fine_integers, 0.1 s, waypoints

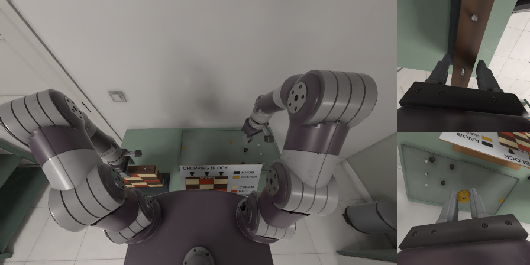R 387 -239 370, -1 0 -100, -44 90 0, 27. L 277 340 269, -1 -1 -100, -100 -2 1, 56. Base. Head 0 54. Camera 15 0 947, 58 0 -81, 0 -100 0
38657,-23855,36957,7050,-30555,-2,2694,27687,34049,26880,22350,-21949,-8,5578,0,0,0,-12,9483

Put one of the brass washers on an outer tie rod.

38607,-23800,36951,7051,-30561,4,0,27883,34016,29636,22338,-21935,-22,5578,-7,14,1,158,9504
